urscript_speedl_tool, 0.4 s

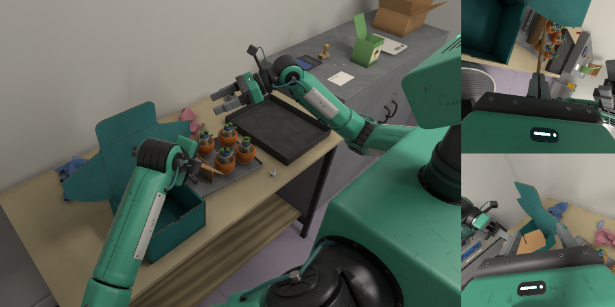R -15 532 783, -90 40 -18, -13 15 98, 76. L -65 631 646, 28 70 65, 34 -71 62, 2. Base. Camera 906, 3 68 74, 100 -4 0

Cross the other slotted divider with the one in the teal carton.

speedl(in_tool([-0.092, 0.063, 0.058, -0.49, -0.35, 0.41]), a=5) # right
rq_move(112) # right
speedl(in_tool([0.003, 0.026, -0.103, -0.42, -0.27, -0.48]), a=5) # left
rq_move(248) # left
set_base([0.000, 0.000, 0.000])
